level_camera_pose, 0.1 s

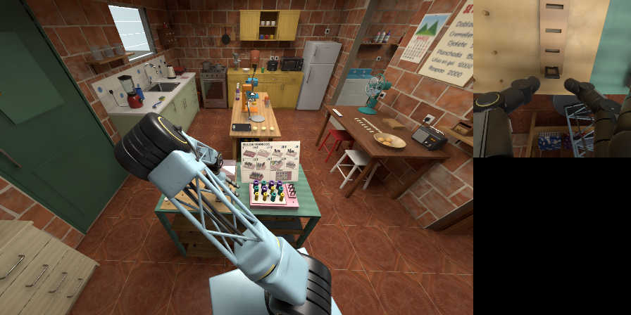R -115 804 612, 3 100 1, 100 -3 -6, 36, tips 0 -31 175, 30 123 159, 0 29 178, -30 121 160. Base. Head -15 41. Camera 1766, 0 65 76, 100 0 0
R471701403503600501600497494036t500500500i500500500m500500500r500500500 B500500500 E500500

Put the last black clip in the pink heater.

R472703403503600500600497494037t500499500i500503498r500504496
